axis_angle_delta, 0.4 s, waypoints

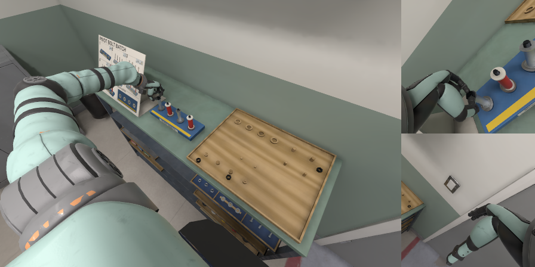R 405 -350 508, 0 0 -100, 100 0 0, 81, tips 13 -10 103, 18 89 104, 3 90 105. L 430 638 89, 0 0 -100, -100 -4 0, 5, tips 16 -26 90, 15 -51 92, 6 -38 53. Base. Head 40 47. Camera 97 53 583, 46 44 -77, 64 -76 -6

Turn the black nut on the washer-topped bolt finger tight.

right position: 0.0 0.0 0.0
left position: 0.1 0.0 -0.1; rotation: 0.02 -0.02 -1.00 12.7; gripper: 0.0; thumb: 0.1 -1.6 -0.9; index: 0.3 1.5 -1.0; middle: 0.0 0.0 0.0
base: 0.0 0.0 0.0
